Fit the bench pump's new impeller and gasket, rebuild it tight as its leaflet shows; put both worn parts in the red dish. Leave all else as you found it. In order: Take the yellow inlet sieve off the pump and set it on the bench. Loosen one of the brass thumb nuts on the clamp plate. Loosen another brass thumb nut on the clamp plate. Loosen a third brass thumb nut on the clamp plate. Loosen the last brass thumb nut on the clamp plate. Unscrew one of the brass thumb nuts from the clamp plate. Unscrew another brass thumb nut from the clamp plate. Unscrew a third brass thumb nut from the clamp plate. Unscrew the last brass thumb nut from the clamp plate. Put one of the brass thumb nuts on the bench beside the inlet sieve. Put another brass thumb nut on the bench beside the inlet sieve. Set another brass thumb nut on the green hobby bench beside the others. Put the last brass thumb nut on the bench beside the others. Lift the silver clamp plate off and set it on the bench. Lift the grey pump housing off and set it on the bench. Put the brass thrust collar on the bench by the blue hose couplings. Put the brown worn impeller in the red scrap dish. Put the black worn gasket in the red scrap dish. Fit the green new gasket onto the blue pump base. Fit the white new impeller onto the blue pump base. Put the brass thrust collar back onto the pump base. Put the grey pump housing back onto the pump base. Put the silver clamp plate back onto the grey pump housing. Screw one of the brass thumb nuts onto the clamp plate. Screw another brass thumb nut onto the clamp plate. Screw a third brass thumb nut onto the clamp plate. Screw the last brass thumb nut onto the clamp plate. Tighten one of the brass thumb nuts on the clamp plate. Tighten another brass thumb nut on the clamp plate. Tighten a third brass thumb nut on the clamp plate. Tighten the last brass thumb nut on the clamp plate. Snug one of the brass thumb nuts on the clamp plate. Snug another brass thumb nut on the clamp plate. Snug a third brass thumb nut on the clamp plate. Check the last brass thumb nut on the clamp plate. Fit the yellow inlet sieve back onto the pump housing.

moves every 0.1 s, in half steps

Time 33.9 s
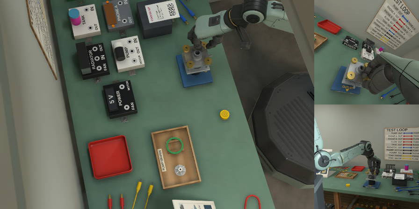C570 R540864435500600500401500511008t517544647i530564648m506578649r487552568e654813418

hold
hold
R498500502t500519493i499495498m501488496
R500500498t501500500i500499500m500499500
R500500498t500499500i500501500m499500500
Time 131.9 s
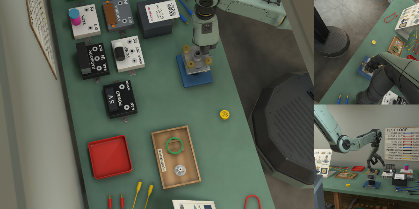C570 R539854445495584554508554416081t519506649i530606650m508606650r487548580e618798424

R516500498500578500500
R515500496500578500500
R515500494500578500500
R513500491500578500500
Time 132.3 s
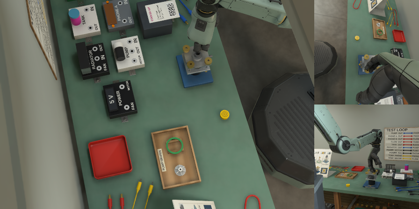C570 R544854444527584547459555427081t519506649i530606650m508606650r487548580e619799424

R511500489500578500500
R510500487500578500500
R510500487500578500500
R506500485500578500500
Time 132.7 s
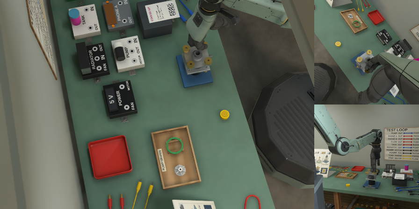C570 R547854440550584523424555464081t519506649i530606650m508606650r487548580e622800425

R504500484500578500500
R502500484500578500500
R498500484500576500500
R496500485502576500500
